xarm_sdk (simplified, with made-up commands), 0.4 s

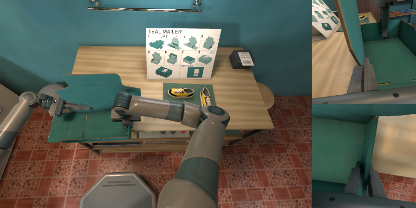R 470 -122 32, 1 2 -100, 1 -100 -2, 17. L 569 100 56, 1 -94 -35, -100 -2 1, 3. Base. Camera 190 -222 830, 45 -5 -89, -3 -100 4
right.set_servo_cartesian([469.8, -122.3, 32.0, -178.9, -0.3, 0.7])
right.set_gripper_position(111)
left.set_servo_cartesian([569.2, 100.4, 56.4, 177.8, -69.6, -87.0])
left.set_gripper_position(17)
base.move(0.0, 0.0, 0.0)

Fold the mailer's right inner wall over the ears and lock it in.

right.set_servo_cartesian([469.4, -125.6, 29.1, -179.9, -0.1, 0.2])
right.set_gripper_position(33)
left.set_servo_cartesian([569.7, 104.3, 55.8, 178.8, -69.9, -88.7])
left.set_gripper_position(8)
base.move(0.0, 0.2, 0.0)
